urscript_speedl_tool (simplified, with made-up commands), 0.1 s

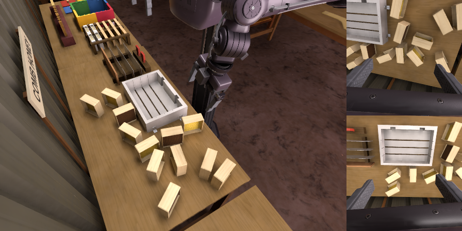R -125 349 834, 0 100 0, 58 0 -82, 110. L 90 455 457, -22 96 17, 43 25 -87, 110. Base. Camera 908, 1 78 62, 100 -1 0

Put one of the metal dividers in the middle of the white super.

right: speedl(in_tool([0.000, 0.000, 0.000, 0.00, 0.00, 0.00]), a=5)
right: rq_move(0)
left: speedl(in_tool([-0.008, -0.099, 0.179, 0.29, 0.01, 0.58]), a=5)
left: rq_move(0)
set_base([0.000, 0.000, 0.00])
